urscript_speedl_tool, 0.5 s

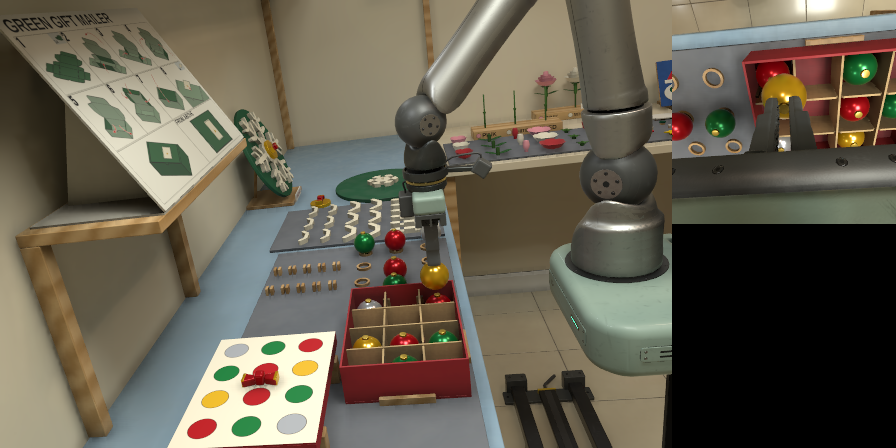R 102 407 878, 0 100 0, -9 0 -100, 9. Base. Camera 551, -5 35 94, 99 14 0

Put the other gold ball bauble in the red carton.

speedl(in_tool([0.001, 0.075, 0.004, 0.00, 0.00, 0.00]), a=5)
rq_move(240)
set_base([0.000, 0.000, 0.000])
